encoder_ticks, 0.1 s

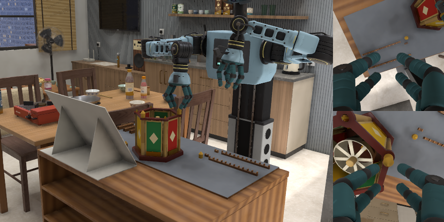R joints 88 18 -85 93 82 -90 -35, 476 -2 231, 12 4 -99, -34 94 0, 26, tips 18 -21 131, 19 21 131, -19 21 132, -19 -21 131. L joints 101 60 -79 124 99 -96 135, 409 187 333, 16 -6 -98, -35 -94 0, 24, tips 19 20 131, 19 -20 131, -19 -20 131, -19 20 131. Torso joints 789. Base. Camera 1582 962 590, -71 -66 -25, -68 73 2
3049,2257,1077,3107,2984,1022,1645,26,18,-21,131,19,21,131,-19,21,132,-19,-21,131,3196,2728,1147,3460,3172,952,3587,24,19,20,131,19,-20,131,-19,-20,131,-19,20,131,789,0,0,2048

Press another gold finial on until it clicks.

3051,2215,1085,3015,3039,974,1597,26,18,-21,132,19,21,131,-19,21,132,-19,-21,131,3197,2728,1147,3461,3173,952,3587,24,19,19,131,19,-20,131,-19,-20,131,-19,19,131,789,0,0,2048
